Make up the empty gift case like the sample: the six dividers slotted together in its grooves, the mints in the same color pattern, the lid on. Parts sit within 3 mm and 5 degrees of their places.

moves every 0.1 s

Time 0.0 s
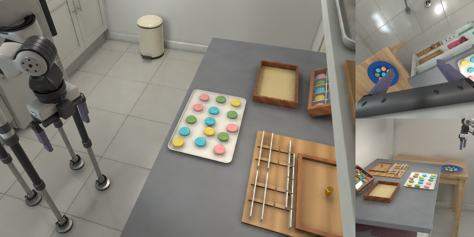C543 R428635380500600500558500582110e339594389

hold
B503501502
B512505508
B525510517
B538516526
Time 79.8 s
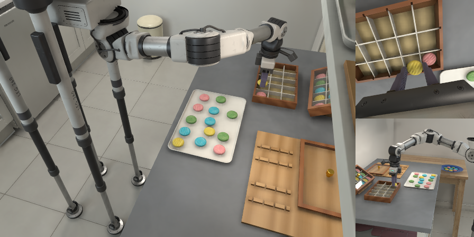C543 R585676486500600500472500404040e518603428

R503511503
R500508499
hold
R500502500
hold
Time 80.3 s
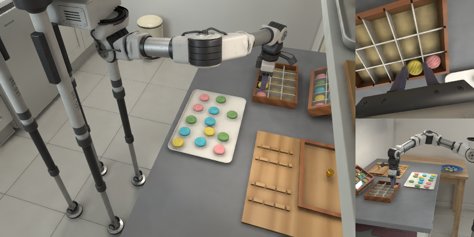C543 R587680487501600500468501405040e519604429

R500500500
hold
hold
hold
R500500500500500500505
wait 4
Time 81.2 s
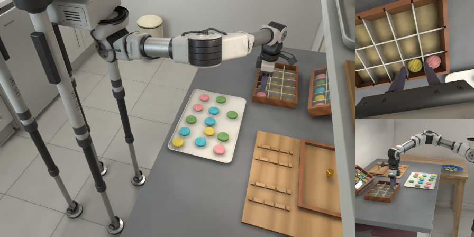C543 R587681487501600500468501405045e519604429

hold
R500499500
R498493499
R493487496500500500504
R481486488
R468490480
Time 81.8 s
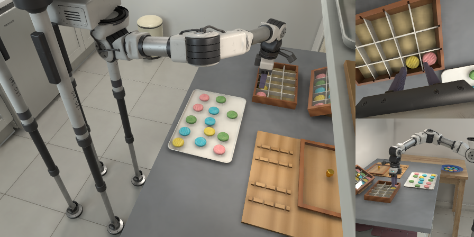C543 R584677485501600500468501405047e516602426

R458494474
R454497472
R453498471e461490465
R452500471e460493467
R452500471e458502466
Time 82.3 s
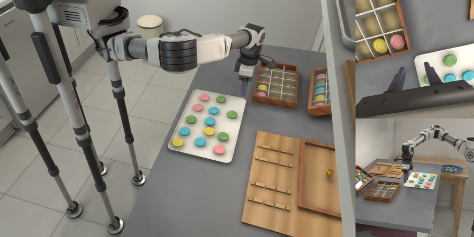C543 R561675472501600500468500405049e498596409

R452500472e456509466
R453502472e455509470
R455504472
R461507476
R468509481
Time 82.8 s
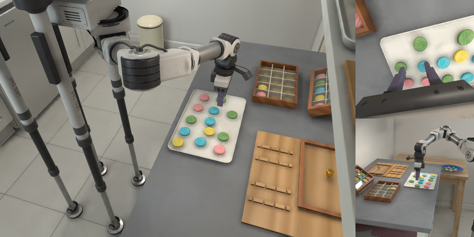C543 R540676459501600500468500405049e476598396

R481510489
R492510495
R498507499
R499504499
hold
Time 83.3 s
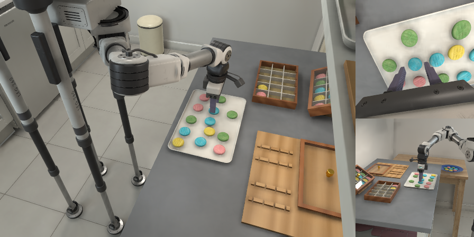C543 R533681455500600500468500405049e471599393

hold
hold
R501504500
R500508500
R500512500
R500513500
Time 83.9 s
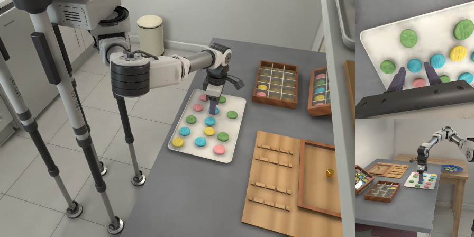C543 R533683455500600500468500405049e471600393

R500509500500501500500
hold
hold
R500500500500500500489
hold
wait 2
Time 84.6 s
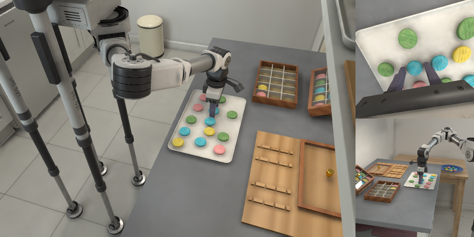C543 R533686455500600500467500405049e472601393

hold
hold
R500498500
R501491501500500500497
R503483503
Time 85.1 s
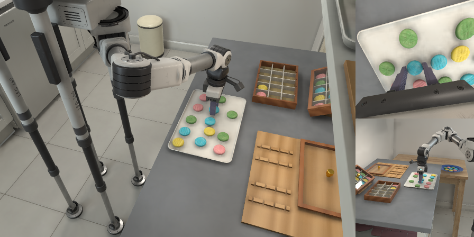C543 R534683455500600500467500405040e472600393

R514477511
R527477520
R538482529
R544488534
R546493536500499500500
